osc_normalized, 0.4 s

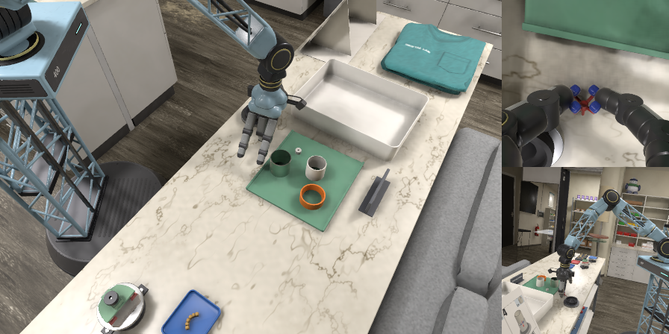R 735 -94 29, -2 -4 -100, -43 -90 5, 20, tips 0 -24 176, 30 124 157, 0 20 179, -30 124 157. Camera 694 -802 808, -1 59 -80, 100 -1 -2

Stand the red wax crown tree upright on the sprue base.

[0.001, -0.002, 0.029, 0.000, 0.000, 0.000, 0.94, 0.000, 0.029, -0.005, 0.000, -0.054, 0.047, 0.000, -0.034, -0.010, 0.000, -0.054, 0.047]
